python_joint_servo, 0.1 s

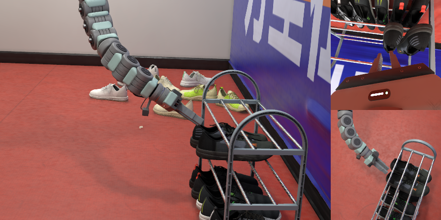R joints 64 -5 -4 20 58 -18 -120, 498 -169 348, 84 -4 -54, -17 93 -33, 26. Torso joints 34. Camera 343 -2039 891, 2 97 -26, 100 -1 4
arm.servo_j([1.121, -0.086, -0.067, 0.349, 1.017, -0.307, -2.103])
arm.gripper.move(0.026)
torso.move(0.034)

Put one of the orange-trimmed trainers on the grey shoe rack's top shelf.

arm.servo_j([1.096, -0.099, -0.090, 0.352, 1.007, -0.279, -2.123])
